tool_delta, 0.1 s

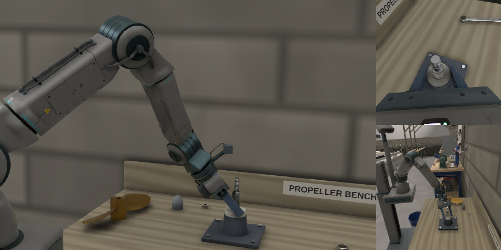R 141 438 1275, 65 76 9, 16 -1 -99, 54. Camera 1337, 0 17 99, 100 -3 0

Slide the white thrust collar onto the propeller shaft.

R499500502501500500520
